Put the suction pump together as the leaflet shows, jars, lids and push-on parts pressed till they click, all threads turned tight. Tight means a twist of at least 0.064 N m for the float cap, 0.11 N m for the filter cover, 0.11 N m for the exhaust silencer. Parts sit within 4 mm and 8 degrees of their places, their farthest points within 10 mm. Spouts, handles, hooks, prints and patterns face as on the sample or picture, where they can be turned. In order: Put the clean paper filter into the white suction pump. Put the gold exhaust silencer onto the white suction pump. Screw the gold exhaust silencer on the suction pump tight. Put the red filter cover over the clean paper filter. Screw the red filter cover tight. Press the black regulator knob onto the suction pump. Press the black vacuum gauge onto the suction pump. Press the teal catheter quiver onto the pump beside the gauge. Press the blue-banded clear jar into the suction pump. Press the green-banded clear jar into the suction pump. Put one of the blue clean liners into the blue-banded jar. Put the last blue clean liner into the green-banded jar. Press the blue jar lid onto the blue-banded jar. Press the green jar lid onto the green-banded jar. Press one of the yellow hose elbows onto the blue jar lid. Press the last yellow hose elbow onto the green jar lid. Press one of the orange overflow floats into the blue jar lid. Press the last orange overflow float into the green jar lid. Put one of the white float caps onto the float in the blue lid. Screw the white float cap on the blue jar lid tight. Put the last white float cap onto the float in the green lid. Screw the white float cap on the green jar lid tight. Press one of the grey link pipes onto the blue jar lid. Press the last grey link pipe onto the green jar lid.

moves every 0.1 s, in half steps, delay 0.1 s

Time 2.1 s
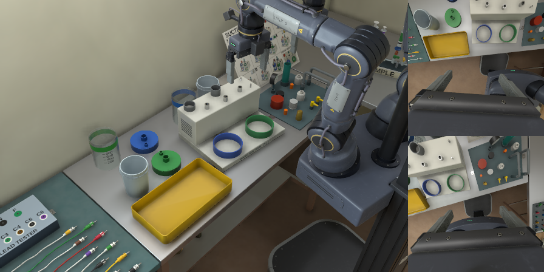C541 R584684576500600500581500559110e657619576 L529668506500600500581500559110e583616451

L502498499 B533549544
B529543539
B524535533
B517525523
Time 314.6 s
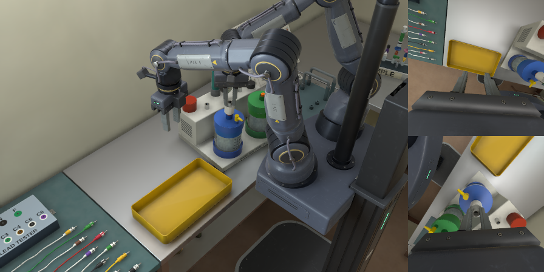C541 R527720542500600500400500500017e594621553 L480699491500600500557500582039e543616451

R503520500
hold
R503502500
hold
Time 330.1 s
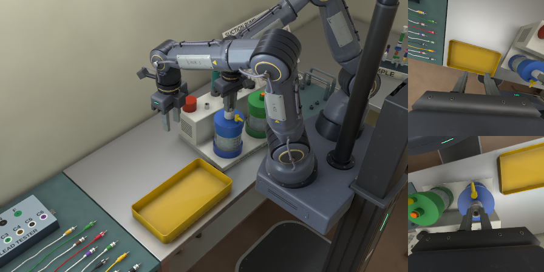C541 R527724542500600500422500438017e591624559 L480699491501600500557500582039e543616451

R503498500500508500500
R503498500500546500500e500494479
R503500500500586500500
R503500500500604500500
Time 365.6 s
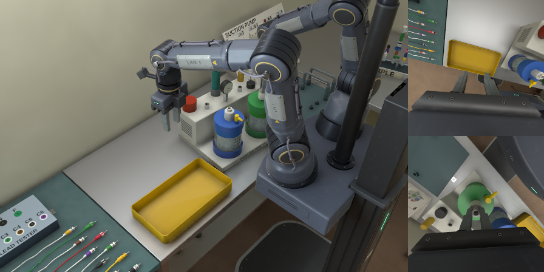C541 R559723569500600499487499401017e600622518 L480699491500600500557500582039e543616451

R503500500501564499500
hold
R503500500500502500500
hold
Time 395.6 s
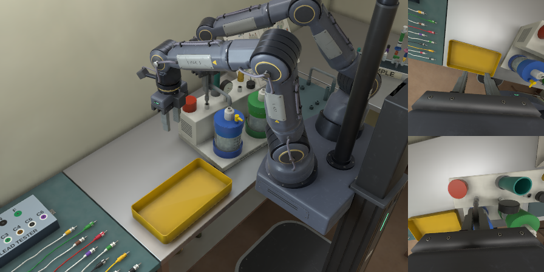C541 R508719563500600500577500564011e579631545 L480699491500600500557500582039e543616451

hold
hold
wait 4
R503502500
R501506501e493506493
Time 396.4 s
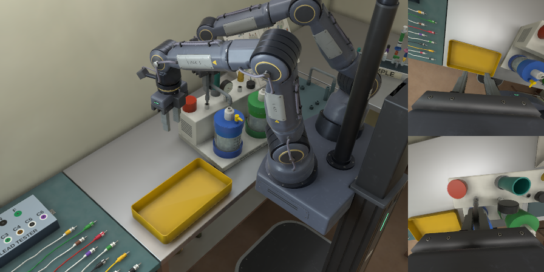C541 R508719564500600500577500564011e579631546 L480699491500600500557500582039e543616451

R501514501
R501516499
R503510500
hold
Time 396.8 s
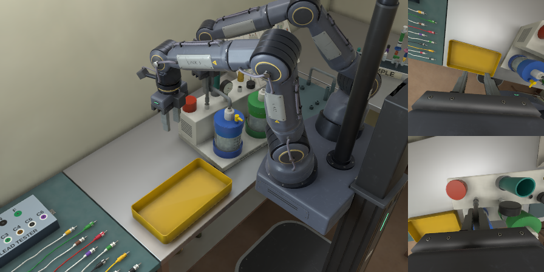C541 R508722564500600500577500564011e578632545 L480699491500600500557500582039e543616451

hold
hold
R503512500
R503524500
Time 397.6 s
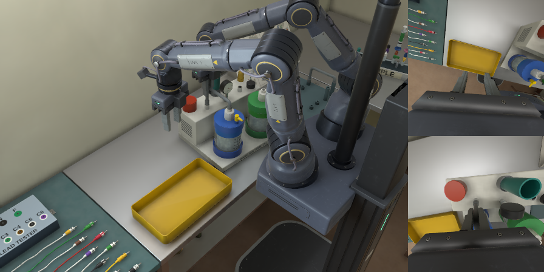C541 R508724564500600500577500564011e577633545 L481699490500600500557500582039e543616451

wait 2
R503524500
R503514500
R503504500
R503498500
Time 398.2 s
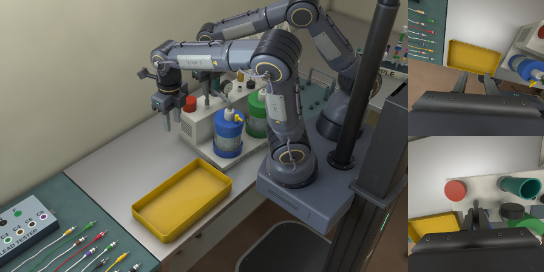C541 R508724564500600500577500564011e577633545 L481699491500600500557500582039e543616451

R503496500
hold
hold
R503496500500500500516
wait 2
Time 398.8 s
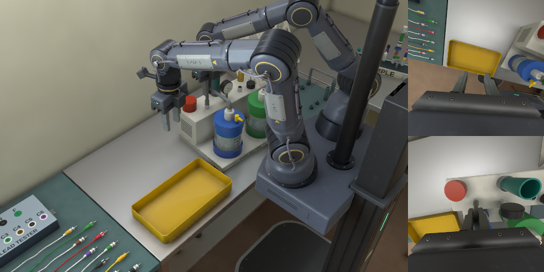C541 R508724564500600500577500564011e577632545 L480699491500600500557500582039e543616451

hold
hold
hold
hold
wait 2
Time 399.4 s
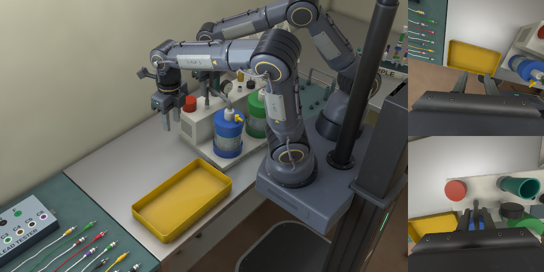C541 R508724564500600500577500564027e577632545 L480699491500600500557500582039e543616451

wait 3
R503480500
R503458500
R504440498
R503434500
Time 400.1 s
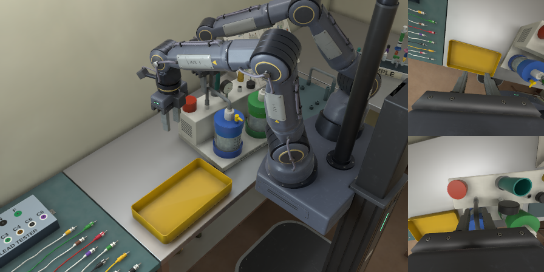C541 R508716564500600500577500564027e580630545 L480699491500600500557500582039e543616451

R506446502
R512466508501498499500
R530484521
R550496537500496500500
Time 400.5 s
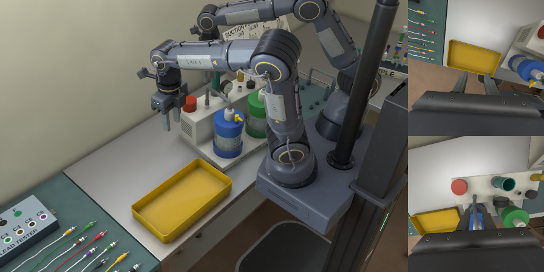C541 R511708566500600500576499565027e584627546 L480699491501600500557500582039e543616451

R571504552
R583510560500498500500
R589514566500498500500e552472525
R589516566
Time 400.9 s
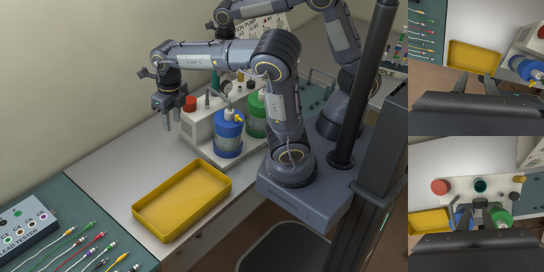C541 R527710578500600500575500567027e595621552 L481699491501600500557500582039e543616451

R587516564500498500500
R587518564
R589518566500498500500
R589518566
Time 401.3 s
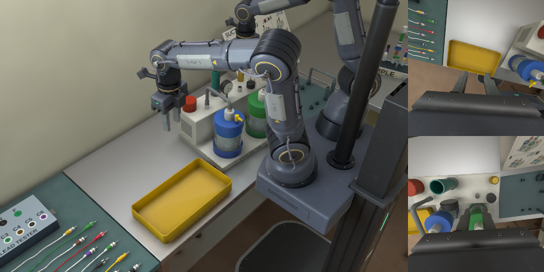C541 R546714593500600500574500568027e606617559 L480699491501600500557500582039e543616451

R586518563
R585520564501498499500
R586520566
R586520563
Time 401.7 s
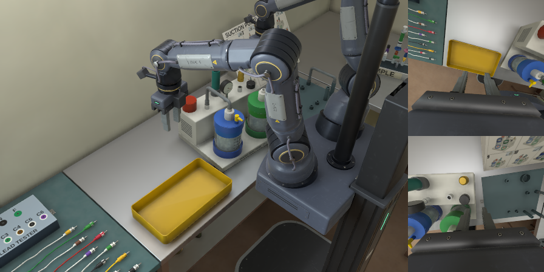C541 R564719607500600500573500569027e615616566 L481699491501600500557500582039e543616451

R587520564e525502523
R586522563500498500500
R586522563
R586524563
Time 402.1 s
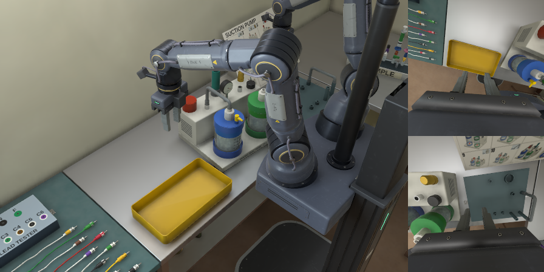C541 R583724621500600500572501569027e621617572 L481699491500600500557500582039e543616451

R585524564
R585526564501498499500
R584526562
R584526562
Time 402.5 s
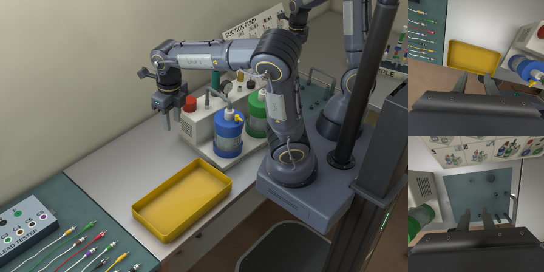C541 R601729635500600500572500570027e623620580 L481699491500600500557500582039e543616451

R584528562501498501500
R582532562
R579536559500498500500
R573540554500498500500
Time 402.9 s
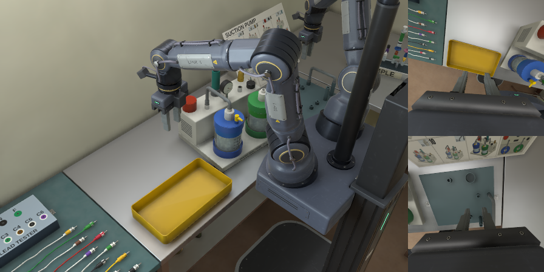C541 R619737648500600499571501571027e625626591 L481698491500600500557500582039e543616451

R553544539501498499500
R535546523501498499500
R516540509
R504532501e488518519
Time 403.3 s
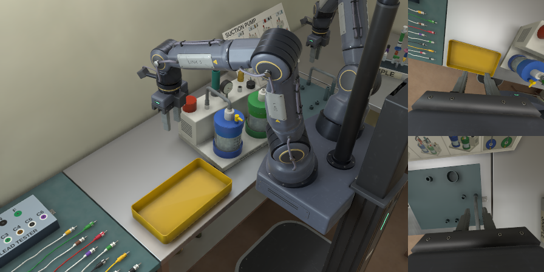C541 R627747655500600499570500572027e626633599 L481698491500600500557500582039e543616451

R501516499
R500504497
hold
hold
hold
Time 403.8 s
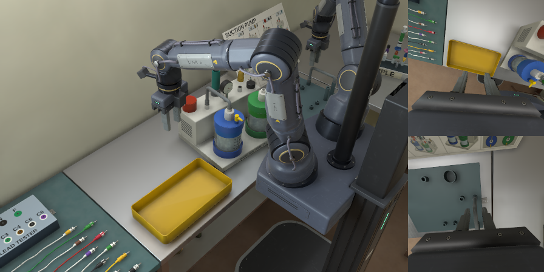C541 R627749655500600500570500572027e625634600 L481698491500600500557500582039e543616451

hold
hold
R500498497
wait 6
R500516497
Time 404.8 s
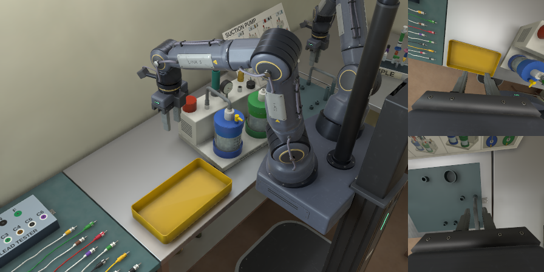C541 R627749654500600500570500572027e625634600 L481698491500600500557500582039e543616451

R498534496
R498544496
R500542497
R501536496
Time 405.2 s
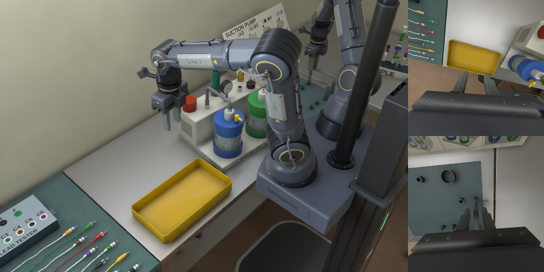C541 R626757654500600500570500572027e623638604 L481698491500600500557500582039e543616451

R501528499
R501514499
hold
hold
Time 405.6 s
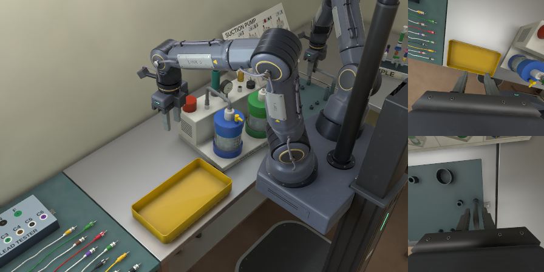C541 R626761654500600500570500572027e623640606 L481698491500600500557500582039e543616451

R501498499501498501473
hold
R501500499500500500500
hold
hold
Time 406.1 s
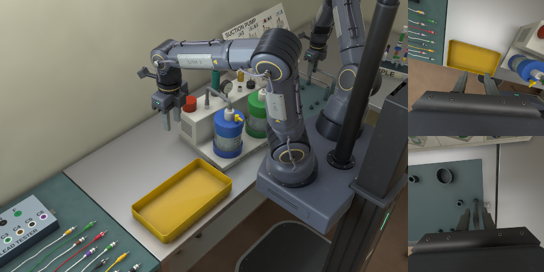C541 R626761654500600500569500572020e623640606 L481698491500600500557500582039e543616451

hold
hold
hold
R501480499
R500460497
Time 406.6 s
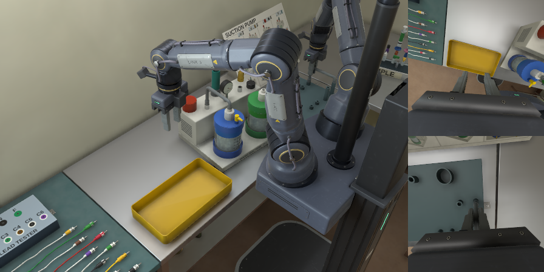C541 R626761654500600500569500572011e623639606 L481699491500600500557500582039e543616451

R494434495
R488418489500502500500
R470412476500504500500
R451414462500504500500
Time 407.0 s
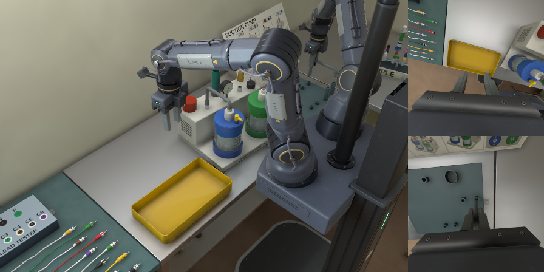C541 R624746653500600501570500571011e625630596 L481698491500600500557500582039e543616451

R438428450499504499500
R427440443e491464441
R421448441499502501500e491468444
R418454438499502501500
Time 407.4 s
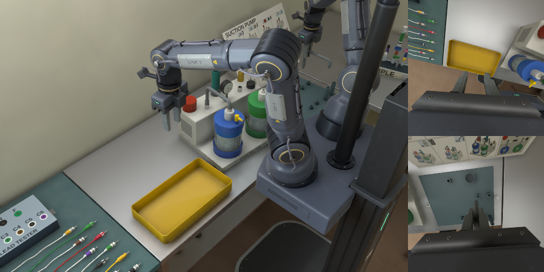C541 R610731642500600500572500570011e624621582 L481699491500600500557500582039e543616451

R418460435500502500500
R417464437500502500500
R415466436
R415470436499502501500
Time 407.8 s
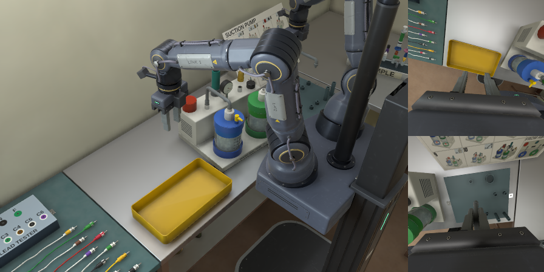C541 R592723628500600500573500569011e623617573 L481699491500600500557500582039e543616451

R414472434
R414474434500502500500
R412476433500502500500
R415480436
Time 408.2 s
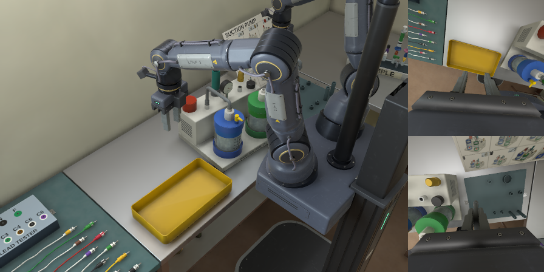C541 R572717614500600501574499567011e618616567 L481699491500600500557500582039e543616451

R414482434499502501500e454504470
R414486434
R417490437500504500500
R423496442
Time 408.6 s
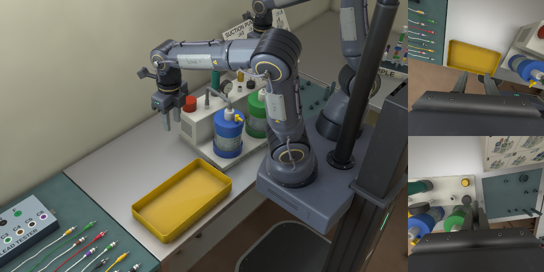C541 R553714600500600500575500566011e608617560 L481699491500600500557500582039e543616451

R439506454499502501500
R460516467499502501500
R481522483
R494524495
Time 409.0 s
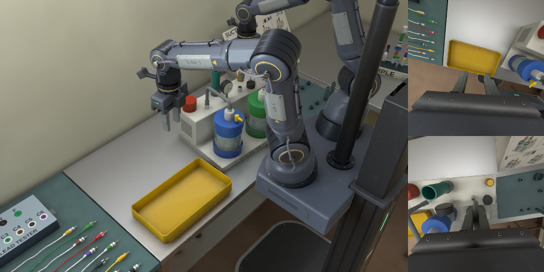C541 R541716591500600500576500565011e600619558 L480699491500600500557500582039e543616451

R503516500
hold
hold
hold
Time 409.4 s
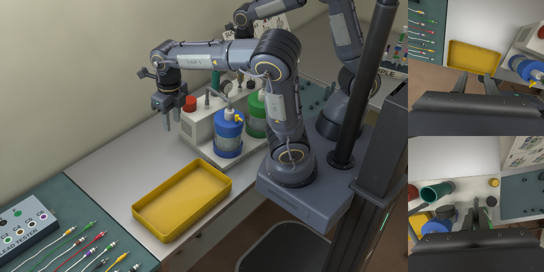C541 R541719591500600500576500565011e599620558 L481699491500600500557500582039e543616451

hold
hold
R504500501
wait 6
R501502501500502500500
R501508501
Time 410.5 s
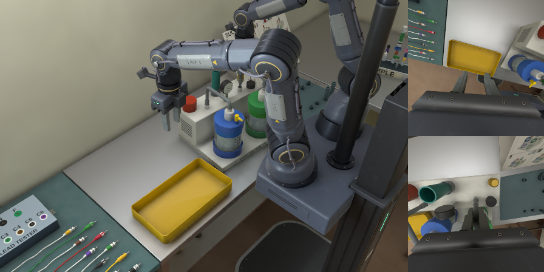C541 R541719591500600500576500565011e599620558 L481699491500600500557500582039e543616451

R503514500
R503516500
R503510500
hold
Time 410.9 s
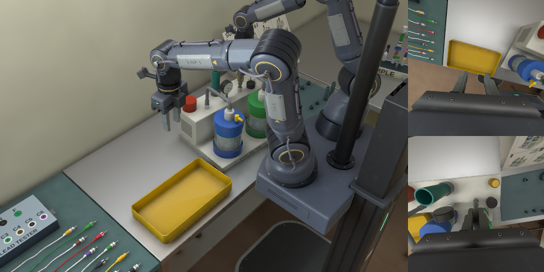C541 R541722591500600500577500564011e598621558 L481699491500600500557500582039e543616451

hold
R503512500
R503526500
R503530500
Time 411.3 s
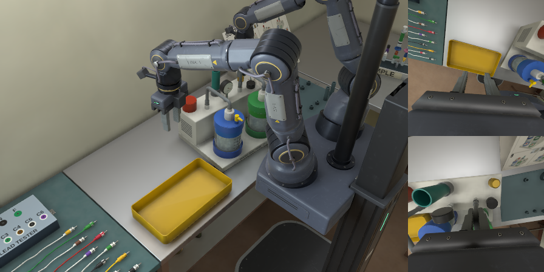C541 R541724591500600500577500564011e597621559 L481699491500600500557500582039e543616451

R503534500
R503536500
hold
hold
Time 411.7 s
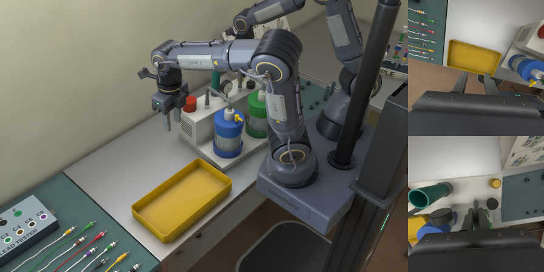C541 R541724591500600500577500564011e596621559 L481699490500600500557500582039e543616451

hold
R503526500
R503514500
R503504500
R503498500
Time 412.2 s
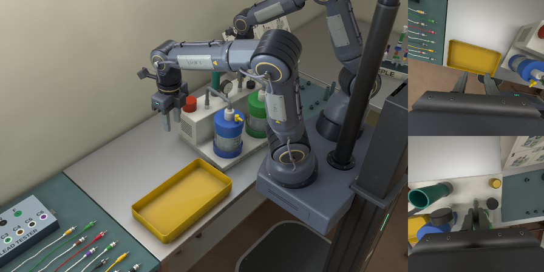C541 R541724591500600500577500564011e597621559 L481699491500600500557500582039e543616451

R503496500
hold
hold
R503496500500500500516
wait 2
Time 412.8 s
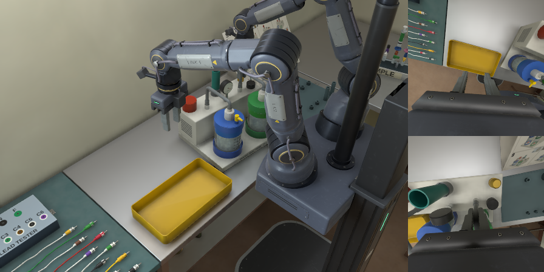C541 R541724591500600500577500564011e597621559 L480698491500600500557500582039e543616451

hold
hold
hold
hold
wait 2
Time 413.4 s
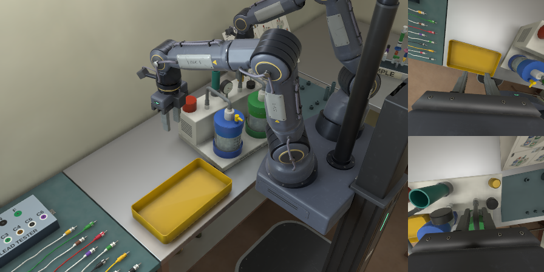C541 R541724591500600500577500564027e597621559 L481699491500600500557500582039e543616451

R503480500
R503460500
R503444500
R504442501
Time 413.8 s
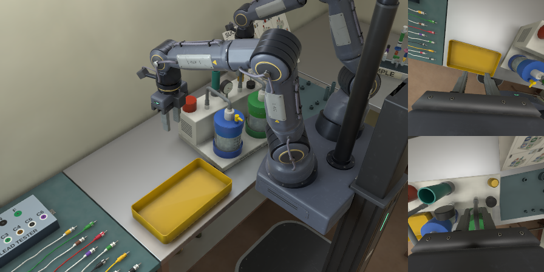C541 R541716591500600500577500564027e601619558 L481699491500600500557500582039e543616451

R510454504
R523468510500502500500
R547476523
R571478534500502500500e553484507
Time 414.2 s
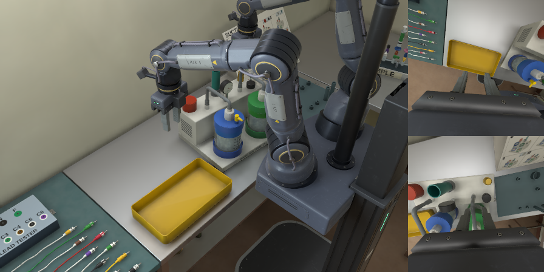C541 R546708594500600500577500563027e608616559 L480699491501600500557500582039e543616451

R587482540500504500500
R596482542
R599484545500502500500
R598486547500502500500
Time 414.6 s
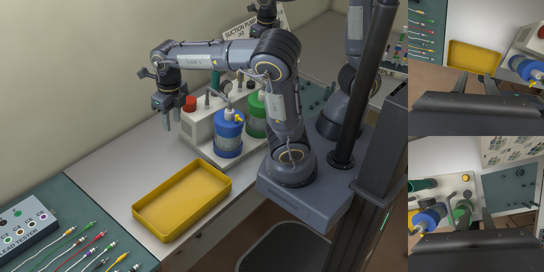C541 R565704603500600500579500562027e624613561 L481699491501600500557500582039e543616451

R598486547
R596486545501502499500
R598486544
R598488544500502500500
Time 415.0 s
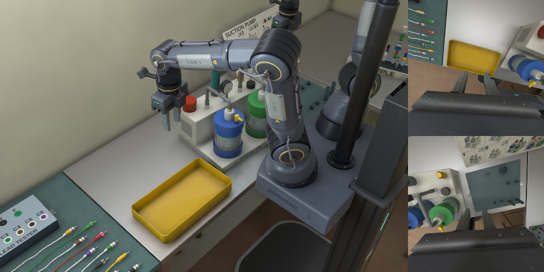C541 R586702613500600500579500561027e640614564 L481699491501600500557500582039e543616451

R596488545499502499500
R593488545500504497500
R585488540
R571492531500502500500
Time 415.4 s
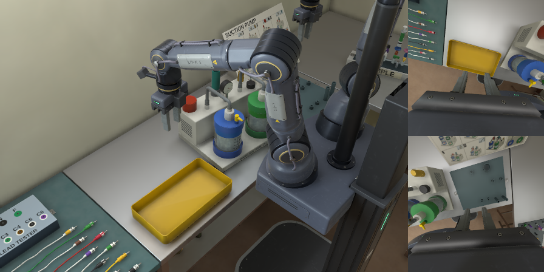C541 R606699623500600500581500559027e651616564 L481699491500600500557500582039e543616451

R554494524
R535496515501502499500
R516496506
hold
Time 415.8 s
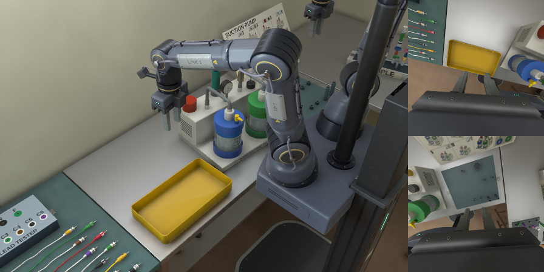C541 R614698627500600500581500558027e654616564 L481698491500600500557500582039e543616451

hold
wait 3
R500500497
hold
hold
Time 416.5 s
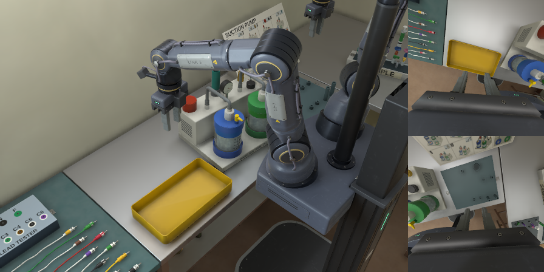C541 R614699626501600500581500558027e654616564 L481699491500600500557500582039e543616451

hold
hold
hold
hold
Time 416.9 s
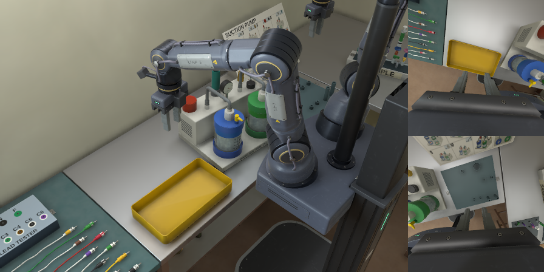C541 R614699626501600500581500558027e654616564 L481699491500600500557500582039e543616451

hold
hold
hold
hold
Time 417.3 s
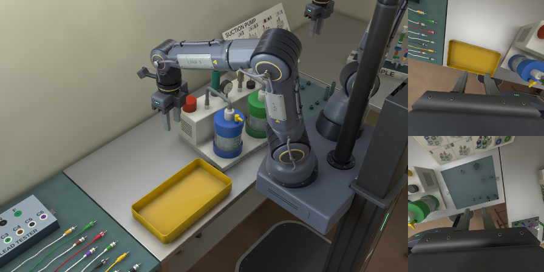C541 R614699626501600500581500558027e654616564 L481699491500600500557500582039e543616451

done
